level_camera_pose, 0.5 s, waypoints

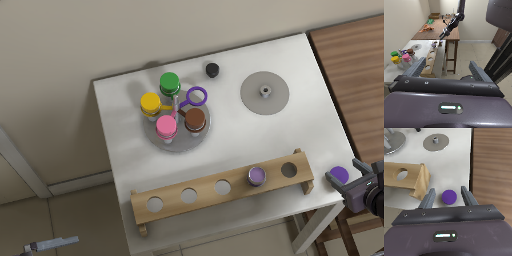R 352 1267 438, -34 64 69, 90 0 45, 64. L -205 1036 164, 90 32 29, 27 12 -96, 110. Base. Camera 1323, 0 92 40, 100 0 0
R588817360466564569590500545064 L449759291590532529527512404110 B500500500

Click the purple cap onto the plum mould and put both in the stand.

R588825360
